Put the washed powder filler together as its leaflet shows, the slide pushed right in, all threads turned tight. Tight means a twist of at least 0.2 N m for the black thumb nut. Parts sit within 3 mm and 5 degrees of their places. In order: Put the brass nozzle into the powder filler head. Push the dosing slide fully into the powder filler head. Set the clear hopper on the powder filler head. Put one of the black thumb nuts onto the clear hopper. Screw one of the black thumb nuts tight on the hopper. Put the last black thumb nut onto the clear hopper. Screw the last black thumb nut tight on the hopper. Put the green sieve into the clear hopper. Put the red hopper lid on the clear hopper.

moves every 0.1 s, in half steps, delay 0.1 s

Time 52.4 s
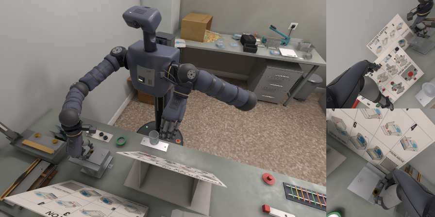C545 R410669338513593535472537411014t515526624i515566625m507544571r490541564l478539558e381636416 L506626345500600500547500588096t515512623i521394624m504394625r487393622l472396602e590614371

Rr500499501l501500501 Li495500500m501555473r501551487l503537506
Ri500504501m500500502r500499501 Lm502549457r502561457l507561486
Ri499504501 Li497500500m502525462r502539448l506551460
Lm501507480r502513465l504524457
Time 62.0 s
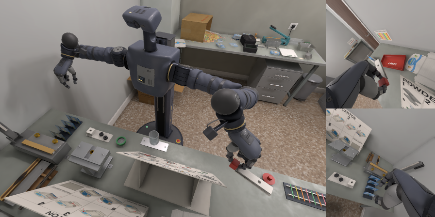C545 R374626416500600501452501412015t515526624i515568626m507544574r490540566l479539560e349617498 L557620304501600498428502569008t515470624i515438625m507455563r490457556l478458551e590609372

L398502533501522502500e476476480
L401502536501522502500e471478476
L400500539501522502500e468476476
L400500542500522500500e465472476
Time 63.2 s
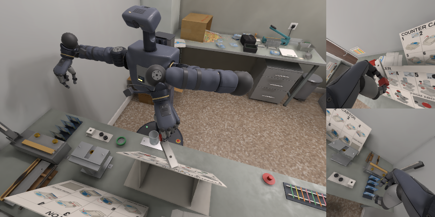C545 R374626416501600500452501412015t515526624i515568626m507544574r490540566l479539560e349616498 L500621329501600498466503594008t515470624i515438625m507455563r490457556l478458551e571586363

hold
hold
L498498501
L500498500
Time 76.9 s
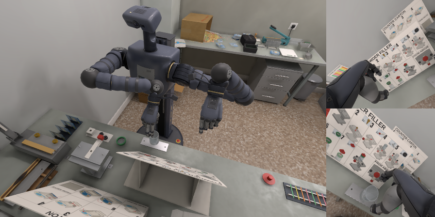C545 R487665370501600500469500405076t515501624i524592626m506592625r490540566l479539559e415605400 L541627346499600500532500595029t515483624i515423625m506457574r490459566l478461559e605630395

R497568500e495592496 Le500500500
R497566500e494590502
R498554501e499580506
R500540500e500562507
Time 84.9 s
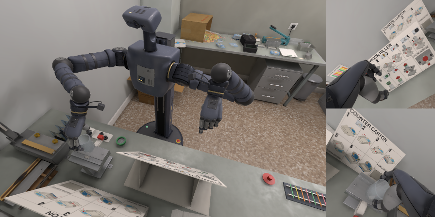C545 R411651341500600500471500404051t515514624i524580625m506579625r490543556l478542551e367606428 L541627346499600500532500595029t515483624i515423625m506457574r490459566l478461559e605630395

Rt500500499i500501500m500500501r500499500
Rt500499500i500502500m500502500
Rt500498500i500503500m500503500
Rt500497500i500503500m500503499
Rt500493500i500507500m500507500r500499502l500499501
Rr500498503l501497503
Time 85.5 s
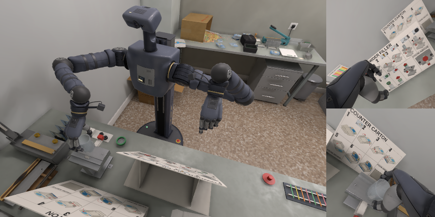C545 R411651341500600500471500404056t515511624i524583625m506582625r490542556l478542551e367606428 L541627346499600500532500595029t515483624i515423625m506457574r490459566l478461559e605630395

Rr500499506l501497504
Ri500501500l501499505
Rr500500503l500500504
Rr500500502l501499502
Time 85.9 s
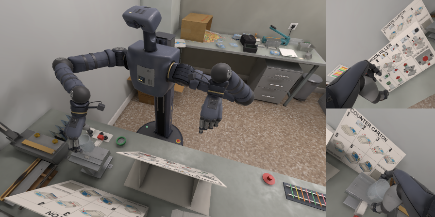C545 R411651341500600500471500404068t515505624i524588625m506588625r490540562l479539555e367606428 L541627346499600500532500595029t515483624i515423625m506457574r490459566l478461559e605630395

R500480500r500500502l500500502 L481504501t500496500i500504500
R500444500r500500502 L445512502502504499500t501485498i502514498m500500498r500500499l501500499
R492426516r500500502l500500502 L416520503502506499500t500495500i500505500m501500500r500501500l501500500
R477430543 L401524502500506500500t500502500i500498500m500500501
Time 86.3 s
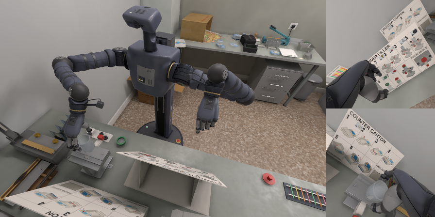C545 R411646341500600500471500404068t515505624i524588625m506588625r490540564l478539558e367604428 L536628346500600501533499594021t515478624i516428625m506457573r490459565l479461559e604627393

R463448568500504500500e464472560 L395524504498506501500i499495501r500500501
R455466581500510500500e459478571 L393524505498506501500
R452480588500512500500 L396524506500508500500
R452486591500512500500 L396524503500508500500e440422437
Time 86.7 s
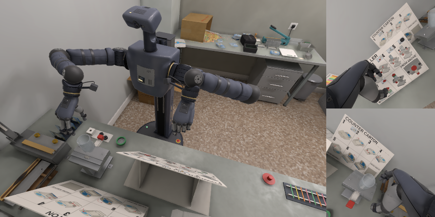C545 R404634354500600499468499405068t515505624i524588625m506588625r490540566l478539560e361598440 L513633347500600500537499593023t515480624i515426626m506457574r490460566l479461559e598612381

R452492591502510499500 L395526504500506503500
R450492592503510500500 L395524508500506503500
R450494592503510500500 L396524513498508501500
R452494591502510499500 L398524516498508501500
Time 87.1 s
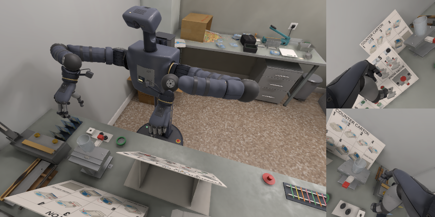C545 R392631377500600499459499409068t515505624i524588625m506588625r490540566l478539560e351600464 L487640348500600501543499590023t515480624i515426626m506457574r490460566l479461559e576593363

R452494591500510500500e483512600 L399524520501506502500e393456453
R453494593501510502500 L399524528501506502500e388462460
R451494594503508500500 L402524531498508501500e388472467
R452494591502508499500 L404524534498508501500e387482475
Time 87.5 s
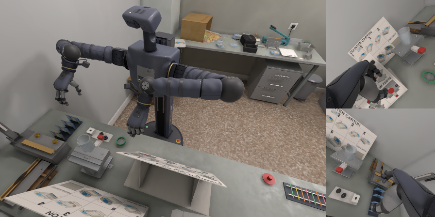C545 R383630395500600499453499412068t515505624i524588625m506588625r490540566l478539560e349603481 L467645353500600501547499588023t515480624i515426626m506457574r490460566l479461559e557586356

R452492591502510499500 L405524539498506501500e386488481
R452492591500510500500 L407524545501506502500e383494490
R453492590500510500500 L408524546501508502500e388496499
R452494591503508500500 L409524548498508501500
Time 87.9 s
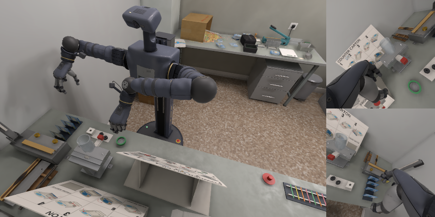C545 R372628415500600499447499415068t515505624i524588625m506588625r490540566l478539560e351610504 L445650361500600501552499585023t515480624i515426626m506457574r490460566l479461559e531583352

R453494590503508500500 L410524549498506501500
R454494587500510500500 L410526549501508502500
R458494579500508500500 L412532548501510502500e403518522
R464494567502506499500 L416540548498510501500e407520527
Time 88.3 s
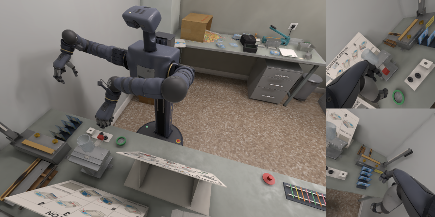C545 R362627436500600499441499419068t515505624i524588625m506588625r490540566l478539560e360619524 L425656373500600501557499582023t515480624i515426626m506457574r490460566l479461559e507586354

R476496546503506500500 L423550543498508501500e413532526
R490498520 L431562537e420548522
R498500501500500500500 L447570528e439572511
R500500497 L468572518e463594497
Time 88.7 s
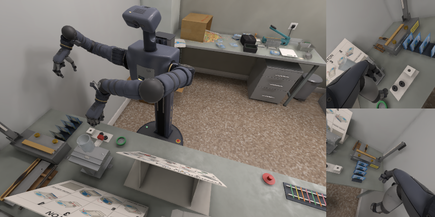C545 R356626446500600500438500422068t515505624i524588625m506588625r490540566l478539560e365624531 L406669384500600500562500579023t515480624i515426626m506457574r490460566l479461559e484597360

L484564509e483586493
L495552503e496574491
Re498500497 L500534500e500550493
L502514499e503518498
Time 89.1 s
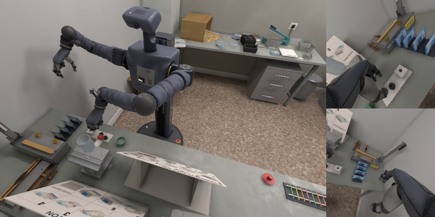C545 R356626446500600500438500422068t515505624i524588625m506588625r490540566l478539560e365624531 L402682385500600501562500579023t515480624i515426626m506457574r490460566l479461559e482613359

Re498500497 L501504502e500508497
Le500500500
hold
hold
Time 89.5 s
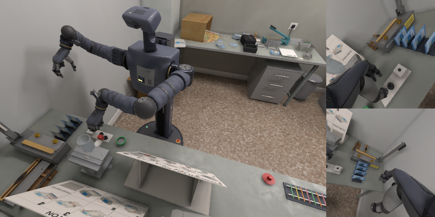C545 R356626446500600500438500422068t515505624i524588625m506588625r490540566l478539560e365625531 L402683385500600500561500579023t515480624i515426626m506457574r490460566l479461559e482614359

hold
hold
hold
hold
L502522499e504530495
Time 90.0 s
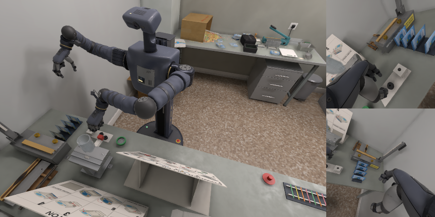C545 R356626446500600500438500422068t515505624i524588625m506588625r490540566l478539560e365625531 L402683385500600500562500579023t515480624i515426626m506457574r490460566l479461559e482614359

L503544498e505554494
Re498502497 L503554498e506564498
L502550499e507566500
L502540499500500500500e507556503
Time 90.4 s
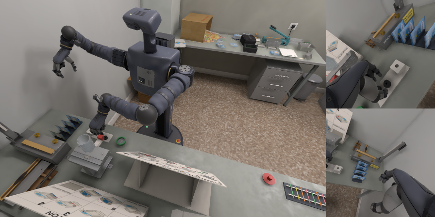C545 R356626446500600500438500422068t515505624i524588625m506588625r490540566l478539560e364626530 L403692385500600500562500579023t515480624i515426626m506457574r490460566l479461559e482624358

L503532500e511554502
L500514500
L500504500
hold
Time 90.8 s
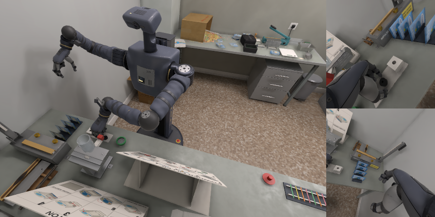C545 R356626446500600500438500422068t515505624i524588625m506588625r490540566l478539560e365625531 L403698385500600500562500579023t515480624i515426626m506457574r490460566l479461559e484634359

hold
L501502502t500495501i500506500e503510500
Le506520501
L500502500t500495500i500506500
Lt500494500i500506500
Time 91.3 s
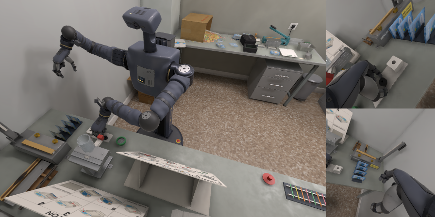C545 R356626446500600500438500422068t515505624i524588625m506588625r490540566l478539560e365625531 L403698385500600500562500579018t515477625i515431626m506457574r490460566l479461559e484636359

Lt500495500i500506500
Lt500495500i500506500
Lt500498499i500503499
Lt500494498i501507498m500500499r500500499l500500499
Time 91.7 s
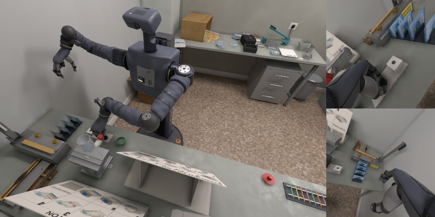C545 R356626446500600500438500422068t515505624i524588625m506588625r490540566l478539560e365625531 L403698385500600500562500579011t515472625i515436626m506457574r490460566l479461559e484637359

Lt501489497i502511497m500500497r500500497l500500497
Lt501488497i502511497
Lt501487497i501512496m500500497r500500497l501500497
Lm500500497r500500497
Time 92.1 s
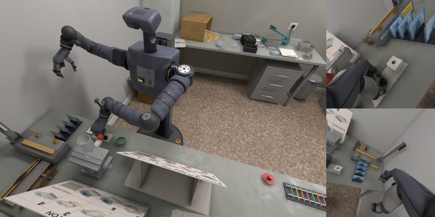C545 R356626446500600500438500422068t515505624i524588625m506588625r490540566l478539560e365625531 L403698385500600500562500579010t515471624i516437626m506456572r490460563l479461557e484637359

L500494500m500500497r500500497l501499498
L502464499t501488497m500500497r500500497l500500498
L503430500
L508408501m500500497r500499497l500500498e503446488
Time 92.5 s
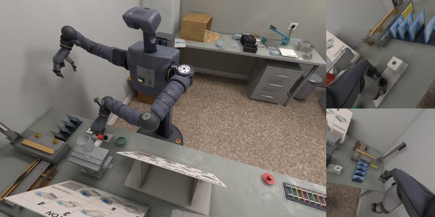C545 R356626446500600500438500422068t515505624i524588625m506588625r490540566l478539560e365625531 L403695385500600500562500579010t515471624i515437625m506456568r490460560l479460554e485635359

L520402503
L536406509500496500500m500500497l500499498
L554416513500494500500
L573436517500492500500m500499498r499499499l500499499
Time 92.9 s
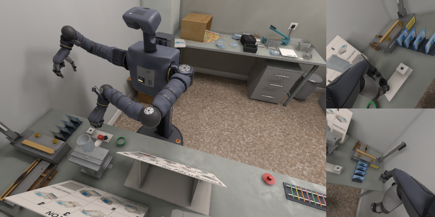C545 R356626446500600500438500422068t515505624i524588625m506588625r490540566l478539560e365625531 L407674386500600500561500579010t515471624i515437625m506456565r490459557l479460552e487624356

Re500500500 L588456516502488499500e536456482
L591468497500486497500e549438480
Re499500498 L583474472500486497500r500498499l500499500e564430479
L559478441502484499500e574454477
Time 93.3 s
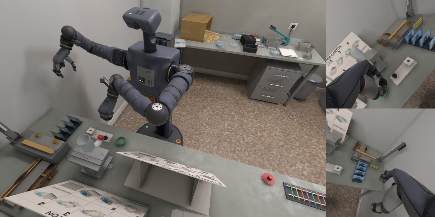C545 R356626446500600499438500422068t515505624i524588625m506588625r490540566l478539560e365625530 L425663388499600500554500584010t515471624i515437625m506455563r490458557l478459551e496614351

L531480412502482499500e568480481
L508486398500484497500e560492484
L492486395499488498500
L484488398500488500500
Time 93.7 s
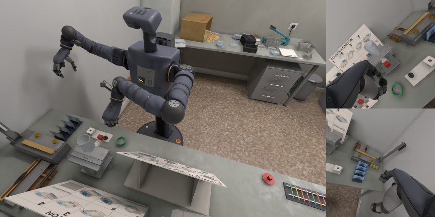C545 R357626446500600500438500422068t515505624i524588625m506588625r490540566l478539560e365625531 L433659371500600501543499590010t515471624i515437625m506455563r490457556l478458551e511608347

L482490400500486500500
L485496403498486501500
L485500410498488501500
L488510425498492501500
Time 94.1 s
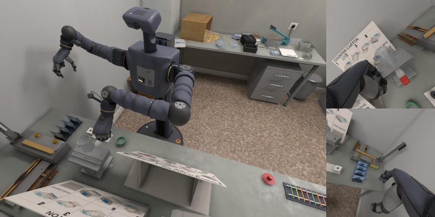C545 R356626446500600500438500422068t515505624i524588625m506588625r490540566l478539560e365625531 L430656349500600501534499594010t515471624i515437625m506455563r490457556l478458551e515609346

L491520443
L494526467
L498526487
L500516497
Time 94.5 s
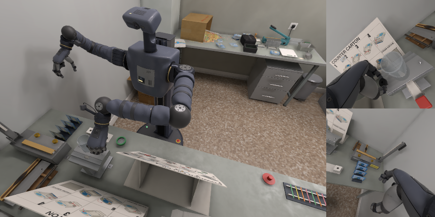C545 R356626446500600500438500422068t515505624i524588625m506588625r490540566l478539560e365625531 L427660336500600501531499595010t515471624i515437625m506455563r490457556l478458551e515612345

hold
hold
hold
hold
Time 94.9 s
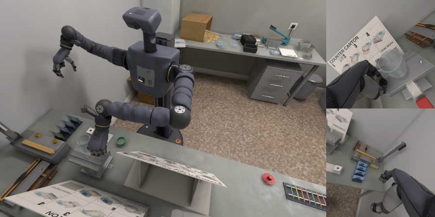C545 R356626446500600500438500422068t515505624i524588625m506588625r490540566l478539560e365625531 L427662335500600500531500595010t515471624i515437625m506455563r490457556l478458551e516613345

L500500500
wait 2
L501502502
L501506502
L500508500
L500510500
L500510500
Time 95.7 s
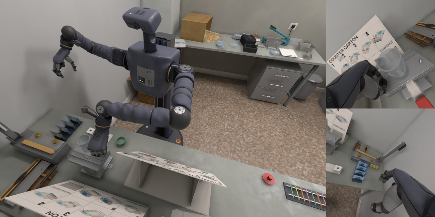C545 R356626446500600500438500422068t515505624i524588625m506588625r490540566l478539560e365625531 L427664335500600500531500595010t515471624i515437625m506455563r490457556l478458551e516614345

L500510500
L500506500502508499500
L498502501502524499500
L498504501500536500500
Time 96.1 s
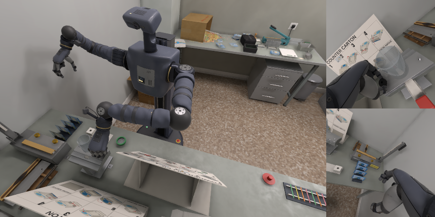C545 R356626446500600500438500422068t515505624i524588625m506588625r490540566l478539560e365625531 L427665335500600501536499593010t515471624i515437625m506455563r490457556l478458551e516615345

L501504502500538500500
L501502502500538500500
L498504501500538500500
L498504501500540500500e526502499
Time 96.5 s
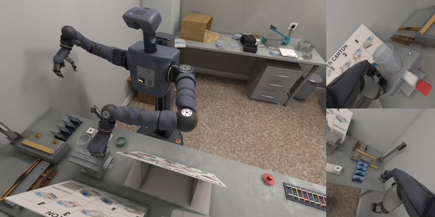C545 R356626446500600500438500422068t515505624i524588625m506588625r490540566l478539560e365625531 L427665335501600500561500579010t515471624i515437625m506455563r490457556l478458551e522616344

L500504503500540500500
L500504503501530502500
hold
hold
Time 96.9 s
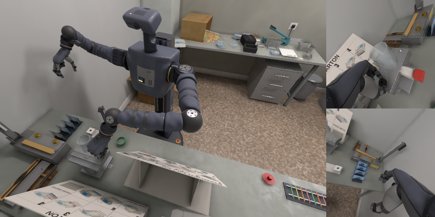C545 R356626446500600500438500422068t515505624i524588625m506588625r490540566l478539560e365625530 L427665335500600500578500563010t515471624i515437625m506455563r490457556l478458551e527617344

hold
L498496501
L498492501
L498492501
hold
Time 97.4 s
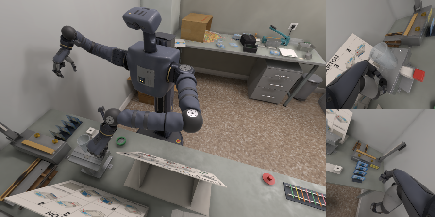C545 R356626446500600500438500422068t515505624i524588625m506588625r490540566l478539560e365625530 L427665335500600501578499562010t515471624i515437625m506455563r490457556l478458551e527617344

Lt500487496
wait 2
L500496503t500493499i501506499
L501500504t501500500i500499500
L502502506499490498500t500502500i500499500
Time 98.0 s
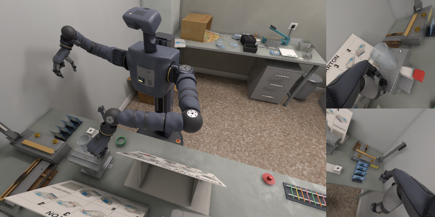C545 R356626446500600500438500422068t515505624i524588625m506588625r490540566l478539560e365625530 L427665335500600500578500562011t515472625i515437626m506455563r490457556l478458551e528617344

L505504507499478498500t500503500i500498500
L505504507500474500500t500504500i500498500
L506504508502474499500t500507500i500494499m500500502r500501502l500501501
L506504508502474499500t500512500i500487499m500500504r500500504l500501503
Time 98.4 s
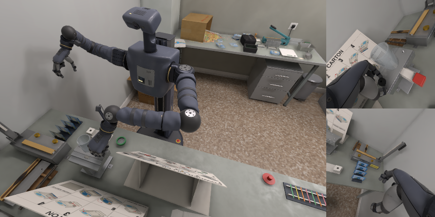C545 R356626446500600500438500422068t515505624i524588625m506588625r490540566l478539560e365625530 L428665337500600500567500574017t515475625i515431626m506455563r490457556l478458551e526617344

L505502507500472500500i500487499m500500506r500501504e486492500
L505500507500472500500t500506500m500500506r500503504l501501506e480488502
L505500507499476498500i500499500m500500506r500503504
L502500503499486498500i500503501m500501505r500501505l500500503
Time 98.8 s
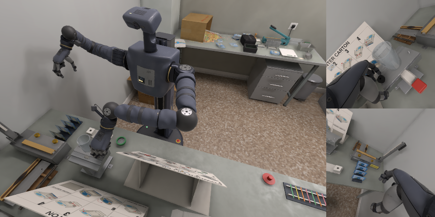C545 R356627446500600500438500422068t515505624i524588625m506588625r490540566l478539560e365625531 L429666338500600500551500586034t515486625i515417625m506456570r490459561l478460556e522615344

Ll500500502
Li500502500r500500502
Lr500500501
L500500503
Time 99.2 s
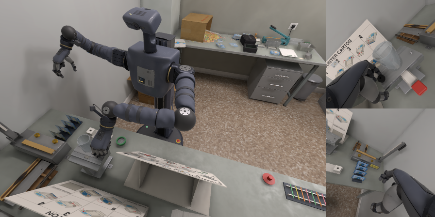C545 R356626446500600500438500422068t515505624i524588625m506588625r490540566l478539560e364625530 L429665338500600500547500588033t515486625i515420626m506456574r490460566l478460559e521615344

L494500516l501501500
L490500531
L498500538i501503500
L511500539i501506500
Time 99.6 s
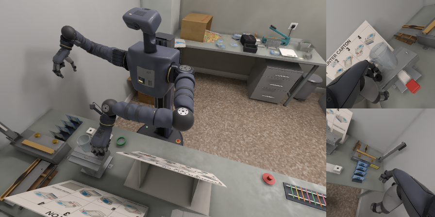C545 R356626446500600500438500422068t515505624i524588625m506588625r490540566l478539560e364625530 L428665342500600500547500588035t515486625i514415625m506456574r490460566l479461559e519615345

L530500532i500508500
L547500518i500508500
L540500487i499502500
L521502460i500499500
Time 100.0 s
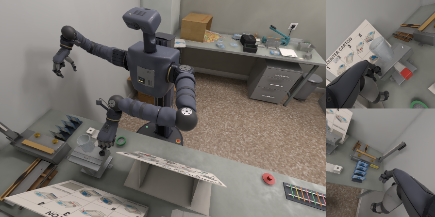C545 R356626446500600500438500422068t515505624i524588625m506588625r490540566l478539560e365625530 L434665348500600500547500588032t515486625i515423625m506456574r490460566l479461559e522615344

L497502458i500498500
L480500468i500497500e488494501
L467500482i500493500
L462500495i500493500
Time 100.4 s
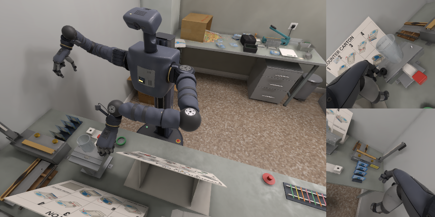C545 R357626446500600500438500421068t515505624i524588625m506588625r490540566l478539560e364625530 L433666339501600500546500589032t515486625i514422625m506456574r490460566l479461559e524615344

L463500514i501496500
L474498529i502500501
L492498537
L509500540i502506500
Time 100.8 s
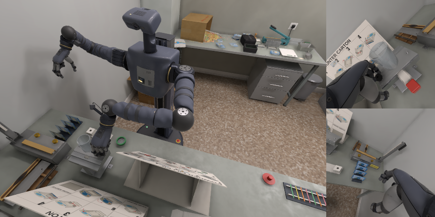C545 R356626446500600500438500422068t515505624i524588625m506588625r490540566l478539560e364625530 L428666342501600500547500588036t515486625i515414626m506456574r490460566l479461559e519615345

L529500531i501507500
L544500517i500508500
L540500487i499506500
R503498498 L524500461i498502500
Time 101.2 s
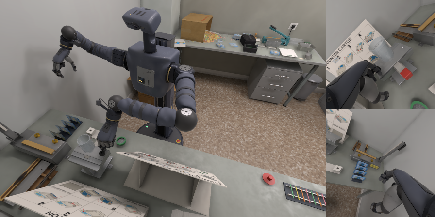C545 R356626446500600500438500422068t515505624i524588625m506588625r490540566l478539560e365625530 L434666348500600500547500588032t515486625i516421626m506456574r490460566l479461559e522616344

L500500458i499499500e512496499
L478500466i499496500e488492501
L467502482i500496500
L463500497i500495500
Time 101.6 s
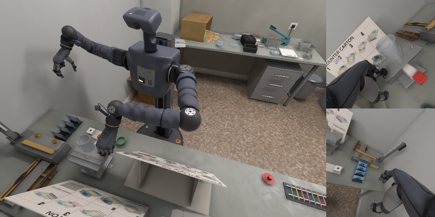C545 R357626446500600500438500421068t515505624i524588625m506588625r490540566l478539560e365625530 L434666339501600500547500589031t515486625i514423625m506456574r490460566l479461559e525615344

L464498516i501497500
L475500530
L492500537i502502500
L509500540i502505500
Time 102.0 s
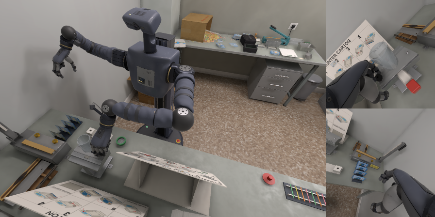C545 R356626446500600500438500422068t515505624i524588625m506588625r490540566l478539560e364625530 L428666342501600500547500588036t515486625i514414625m506456574r490460566l479461559e519615345

L530500535i501508500
L546500519i500509500
L541500488i499507499
L525500463i499502500
